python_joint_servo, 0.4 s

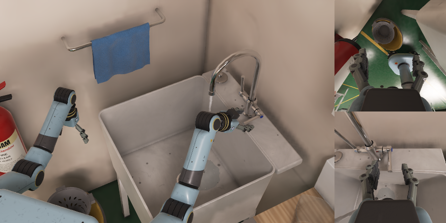R joints 56 9 73 -20 -74 33, 765 -423 938, 68 -47 -56, -62 -78 -8, 59. L joints 54 0 62 0 -115 0, 609 241 752, -10 0 -100, 0 -100 0, 104. Torso joints 314. Camera -304 -483 2196, 62 21 -76, 32 -95 -1
right.servo_j([0.983, 0.157, 1.273, -0.353, -1.286, 0.583])
right.gripper.move(0.059)
left.servo_j([0.936, 0.000, 1.084, 0.001, -2.006, 0.000])
left.gripper.move(0.104)
torso.move(0.314)

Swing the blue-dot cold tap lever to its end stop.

right.servo_j([1.040, 0.147, 1.461, -0.349, -1.516, 0.493])
left.servo_j([0.935, 0.000, 1.086, 0.001, -2.006, 0.000])
